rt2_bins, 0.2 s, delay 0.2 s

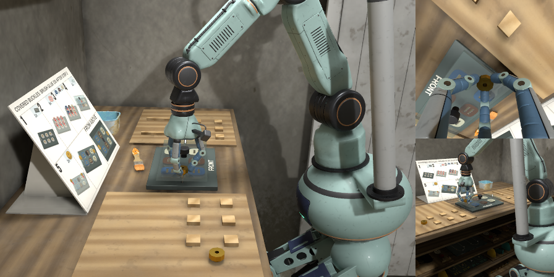R 396 136 61, -1 1 -100, 98 18 -1, 26, tips 0 -20 146, 18 10 146, -19 11 146. Base. Camera 361 1170 539, -3 -93 -36, -100 2 3

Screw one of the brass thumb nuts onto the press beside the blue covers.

0 128 127 127 128 128 43 235 128 128 128 128 128 128 128 128 128 128 128 128
